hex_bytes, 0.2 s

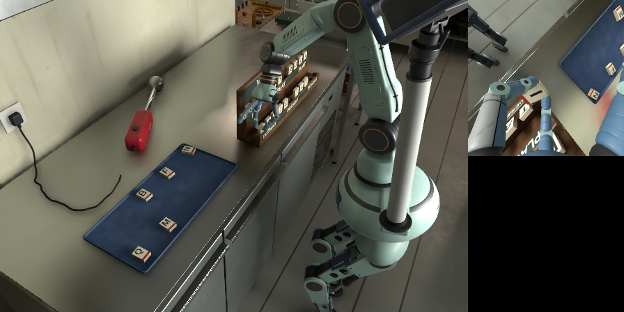R 79 835 1110, -20 88 -43, -96 -9 26, 92, tips 0 -25 146, 98 57 126, -21 13 147. Base. Camera 971, -1 66 75, 100 1 0

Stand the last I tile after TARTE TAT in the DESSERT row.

6496E76746758C0A17743800800800800800800800800800800800800
